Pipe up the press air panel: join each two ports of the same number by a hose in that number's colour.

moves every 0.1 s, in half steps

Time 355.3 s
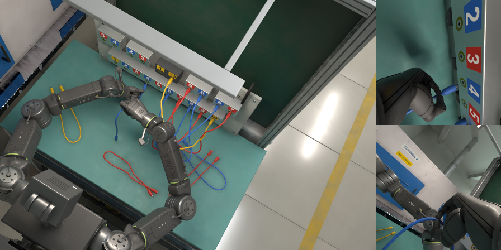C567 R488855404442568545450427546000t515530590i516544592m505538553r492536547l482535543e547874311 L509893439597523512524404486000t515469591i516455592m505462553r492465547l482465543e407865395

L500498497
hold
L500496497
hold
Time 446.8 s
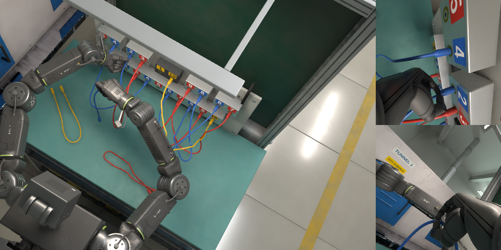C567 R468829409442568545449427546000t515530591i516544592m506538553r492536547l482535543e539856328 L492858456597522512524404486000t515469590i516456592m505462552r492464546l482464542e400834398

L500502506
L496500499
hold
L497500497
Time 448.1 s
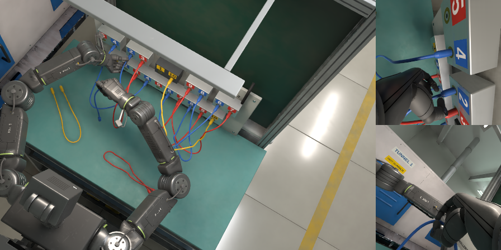C567 R468830410442568545449427546000t515530591i516544592m506538553r492536547l482535543e539856328 L492858456597522512524404486011t514477591i515444591m505463560r492466553l482467548e398833398

Lt500505500i499495500m500500504r500499504l500500501
Lt500501500i500499501m500500502r500500503l501501502
Lt500499499i500501500
Lt500499500
Lr499500501
hold
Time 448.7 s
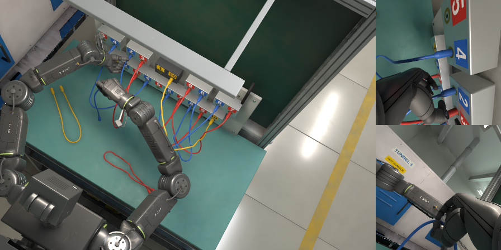C567 R468830410442568545449427546000t515530591i516544592m506538553r492536547l482535543e539856328 L492858456597522512524404486014t514479591i514442591m505464562r492467556l483468550e398833398

L497496497
R498498493 L481492495
R498498490 L459488486
R495498488 L432484463r500499500e421488491
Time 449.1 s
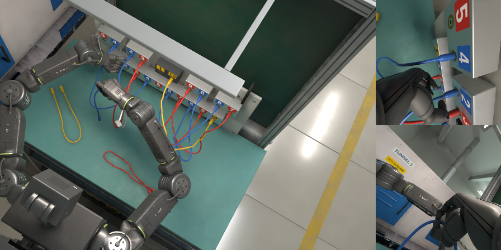C567 R468830410442568545450427546000t515530591i516544592m506538553r492536547l482535543e539856327 L488857455597522512524404486014t514479591i514442591m505464562r491466557l482468550e395833398

R493498486 L412480437r500500499
R493498486 L401478409
R493500486 L397480392497500500500
R495500488 L399486384490498499500
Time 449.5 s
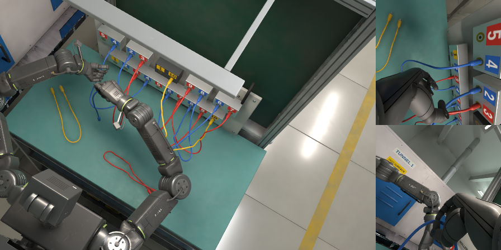C567 R466830408442568545449427546000t515530591i516544592m506538553r492536547l482535543e540856327 L471854440597522513523404487014t514479591i514442591m505464562r491466556l482468550e374831394

R496500486 L403496382480494499500
R496498486 L413512383461484496500
R496498486e507496495 L424526386445476493500
R495498488 L440538397432470490500
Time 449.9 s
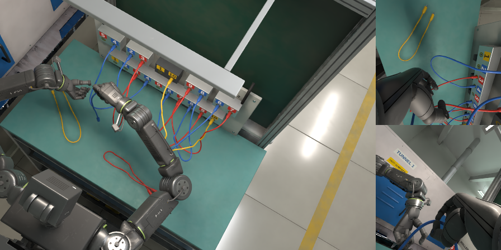C567 R465830406442568545449427546000t515530591i516544592m506538553r492536547l482535543e541856326 L456856421596522518520403511014t514479591i514442591m505464562r491466556l482468550e355834384

R495498488 L454546409425468489500
R495498488 L465550421422468490500
R496500486 L470552427422466490500
R496500486 L471552431422466490500
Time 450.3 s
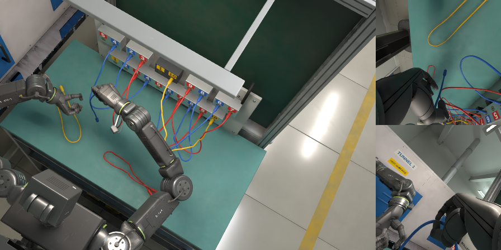C567 R464830405442568545450427546000t515530591i516544592m506538553r492536547l482535543e542855326 L449865408593526527507417555014t514479591i514442591m505464562r491466556l482468550e346838377

R496498486 L471550431424466488500
R496498486 L473550433424466488500
R495498488 L473550433424466488500
R495500488 L473550436425466489500
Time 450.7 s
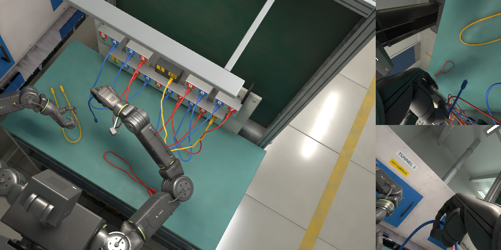C567 R463830403442568545449427546000t515530591i516544592m506538553r492536547l482535543e542856325 L444874398589533532488450585014t514479591i514442591m505464562r491466556l482468550e339842370

R495498488 L473546438427468491500
R496498489 L479538448440472491500
R496498489 L484528460454480493500
L491518477474488497500
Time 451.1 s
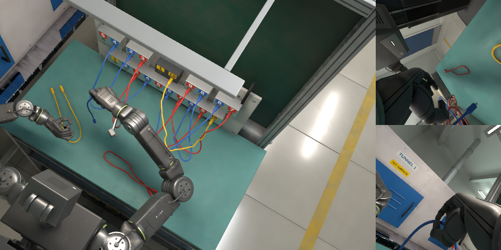C567 R463830402443568545449427546000t515530591i516544592m506538553r492536547l482535543e543856325 L440881390585540534471482594014t514479591i514442591m505464562r491466556l482468550e334843363

hold
L500502494
hold
R501498496 L501498496500500500500
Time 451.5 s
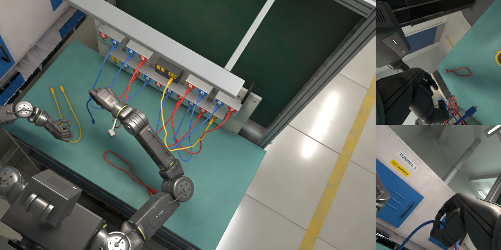C567 R463830401442568545449427546000t515530591i516544592m506538553r492536547l482535543e543856325 L440882389585541533470485594014t514479591i514442591m505464562r491466556l482468550e334843362

hold
hold
hold
hold
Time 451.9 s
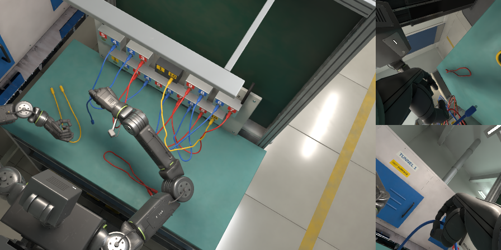C567 R463830401442568545449427546000t515530591i516544592m506538553r492536547l482535543e543856325 L440882389585541534470485594014t514479591i514442591m505464562r491466556l482468550e334843362

hold
hold
hold
hold
hold
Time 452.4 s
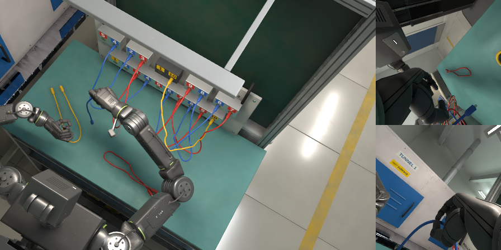C567 R463830401442568545449427546000t515530591i516544592m506538553r492536547l482535543e543856325 L440882389585541534470485594014t514479591i514442591m505464562r491466556l482468550e334843362

L517508514501500498500
L534518528503500497500
L549530544504500495500
L555532549505500497500
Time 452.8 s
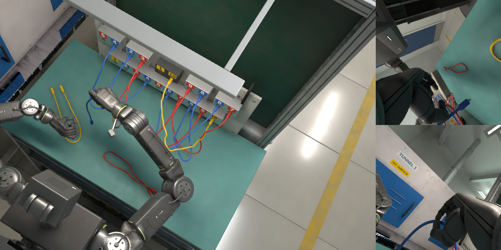C567 R463830401442568545449427546000t515530591i516544592m506538553r492536547l482535543e543856325 L446885394586539534470484594014t514479591i514442591m505464562r491466556l482468550e338844368

L558530546505500497500e555504565
L557524541505500497500e556504560
L554514529e550500550
L547506522e545504540
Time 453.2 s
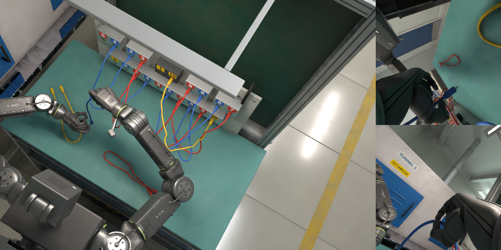C567 R463830401442568545449427546000t515530591i516544592m506538553r492536547l482535543e543856324 L456889401586537534470483594014t514479591i514442591m505464562r491466556l482468550e347845378

L531500510e526498525
L516498503
hold
hold
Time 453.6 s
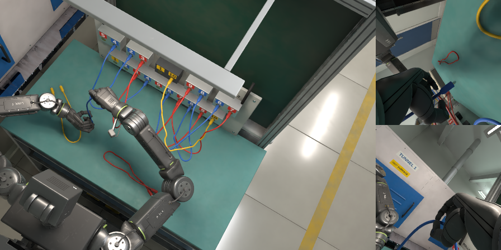C567 R463830401442568545449427546000t515530591i516544592m506538553r492536547l482535543e543856325 L458889402586537535470483594014t514479591i514442591m505464562r491466556l482468550e350845381

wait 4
L501498496
hold
L503498497
hold
hold
Lt501495500i501505500
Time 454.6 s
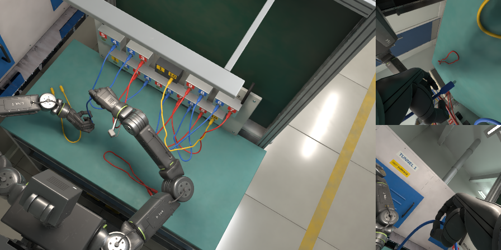C567 R463830401442568545449427546000t515530591i516544592m506538553r492536547l482535543e543856325 L459889402586537535470483594014t514479591i514442591m505464562r491466556l482468550e350844381

hold
hold
Li500505500
Lt500499500
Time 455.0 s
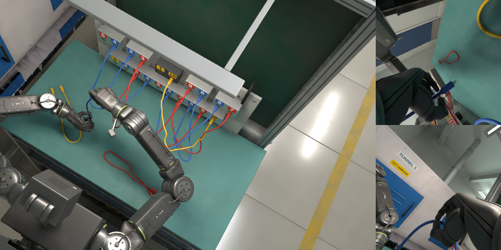C567 R463830401442568545449427546000t515530591i516544592m506538553r492536547l482535543e543856325 L459889402586537535470483594006t515474591i515447591m505464562r491466556l482468550e350844381

Lt500499500i500505500
Lt500498500i501505500
Lt500497500i501505500
Lt500496500i501505500
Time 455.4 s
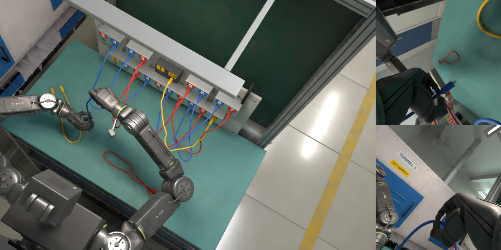C567 R463830401442568545449427546000t515530591i516544592m506538553r492536547l482535543e543856325 L459889402586537535470483594001t515472591i516453592m505464562r491466556l482468550e350844381

Lt500496500i501505500
Lt500496499i500505499
Lt500495499i500505498
Lt500499499i500502499
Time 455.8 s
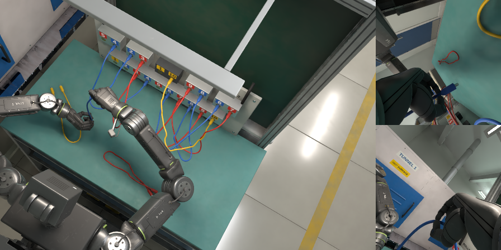C567 R463830401442568545449427546000t515530591i516544592m506538553r492536547l482535543e543856325 L459889402586537535470483594000t514471592i516456593m505464562r491466556l482468550e350844381

Lt501490494i502509494m500500499r500500498l500499499
Lt503482488i504516487m500500497l500500498
Lt503477484i505520482r500500497
Li505520483m500500497l501500498
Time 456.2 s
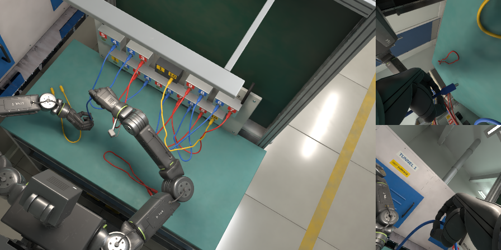C567 R463830401442568545449427546000t515530591i516544592m506538553r492536547l482535543e543856325 L459889402586537535470483594000t515470590i516456591m505463560r491467554l482468548e350844381

Lt503478486i505520484m500500497r500500498l501499498
Lt503480488i504519487r500500498
Lt502484492i503515491m500500497r500500498l500500498
Lt501489495i502511494r500500498l500500498
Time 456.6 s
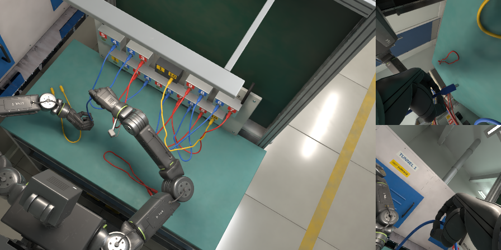C567 R463830401442568545449427546000t515530591i516544592m506538553r492536547l482535543e543856325 L459889402586537535470483594000t515470590i516456591m506463557r491466552l482467546e350844381

Lm500500497r500500498
Lr500500498l500499498
Lt501488494i502512493m500500498r500499498
Rt500505497i501495496m500499502r500499501l500500501 Lt501487493i502512492m500499498r500499498
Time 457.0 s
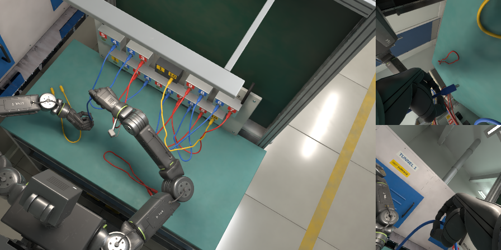C567 R463830401442568545449427546000t515530591i516544592m506538553r492536547l482535543e543856325 L459889402586537535470483594000t515470591i516456592m506463554r492466549l482466544e350844381

Rt500498499i500505498m500499505r500499504l501499503 Ll500499499
Rt500492500i499512499r500498507l500499504 Lt502486493i503513492r500499499
Rt499490502i498514500m499499507r500499504l501498506 Li503513491r500499499
Rt500492501m499500505 Lt502486492
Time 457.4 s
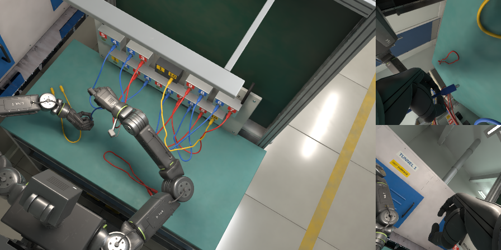C567 R463830401442568545449427546011t514523591i514556592m505536559r492534553l482533548e543856325 L459889402586537535470483594000t515470590i516456592m506462553r492465548l482465543e350844381

Ri499504500m500500504r500500502 Lt502485492i503514491r500499499
Rt500499499
Rm500500501 Lt502484491i503515490
Rr500500501
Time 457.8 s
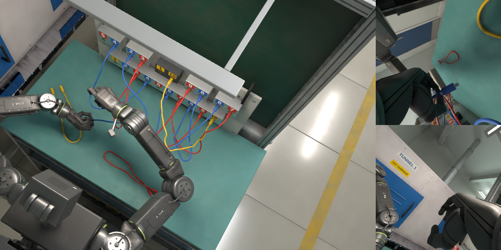C567 R463830401442568545449427546014t514521590i514558591m505537562r492534554l482533550e543856325 L459889402586537535470483594000t515470590i516456591m506462553r492464547l482465543e350844381

Rr500500501
R505494494 Lt502483490i503516489
R510488488
R517478483 L506496505510506503500
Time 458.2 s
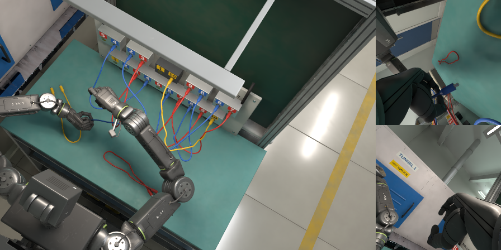C567 R463829401442568545449427546014t514521590i514558591m505537562r492534555l482533550e543855324 L459889402586537535470482594000t515470590i516456591m506462553r492464547l482465543e350844381

R524472478 L516496516522514511500t502482489i503517488
R529470472496506499500 L525494532540524518500i504517488
R531474466487510497500 L535494545552532525500i504517487
R526482459480516493500 L540492552561538530500t503480488i504518486
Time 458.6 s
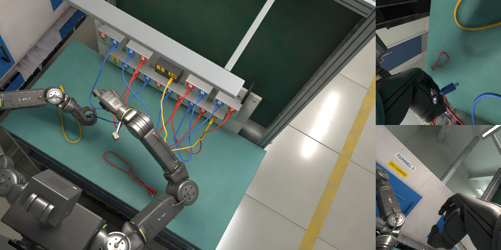C567 R468824396445571544451430551014t514521590i514558591m505537562r492534555l482533550e547852321 L463889408587538530487459590000t515470590i516456591m506462553r492464547l482465543e356842386

R522492458475522492500 L541492553565542531500t503479486i505520484
R517500462471526491500 L537496552567542533500t503478486
R514504465471528491500 L534498550567542533500
R511506465471526491500 L533500548567540533500
